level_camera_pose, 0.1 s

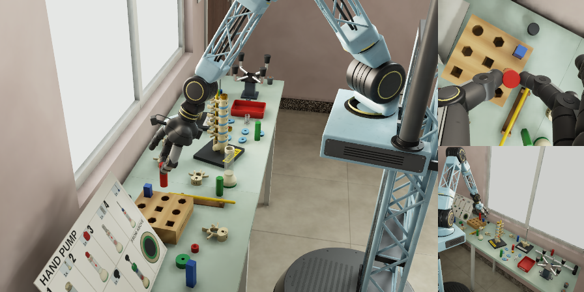R -158 826 1282, -41 91 -4, -18 -4 98, 18, tips 0 -22 175, 30 95 176, 0 20 177, -30 95 176. Camera 1815, 1 51 86, 100 -2 0
R460707571459591496482496598018t500500500i500500500m500500500r500500500

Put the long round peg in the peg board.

R461709571460591496481496598003t500516494m500473488
